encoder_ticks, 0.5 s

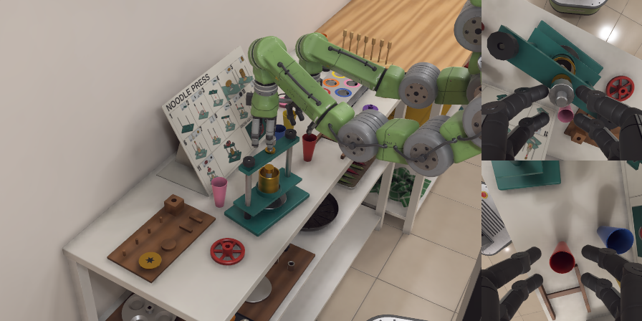R joints 15 -20 83 40 46 -129 67, 482 -307 150, 0 0 -100, 82 -58 0, 45, tips 18 -31 146, 18 31 147, -18 31 147, -18 -31 147. L joints -30 40 20 56 113 156 55, 571 -82 240, 0 0 -100, -5 100 0, 30, tips 19 23 146, 18 -23 146, -18 -22 147, -18 23 146. Torso joints 788. Base. Camera 369 1242 1216, 15 -77 -62, -98 -20 1
2220,1819,2988,2507,2575,582,2805,45,18,-31,146,18,31,147,-18,31,147,-18,-31,147,1711,2505,2273,2686,3331,3828,2679,30,19,23,146,18,-23,146,-18,-22,147,-18,23,146,788,0,0,2048

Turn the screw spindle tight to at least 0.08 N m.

2220,1819,2988,2507,2575,581,2805,45,18,-31,146,18,31,147,-18,31,147,-18,-31,147,1719,2452,2305,2738,3229,3938,3317,31,19,23,146,18,-23,147,-18,-23,147,-18,23,147,788,0,0,2048
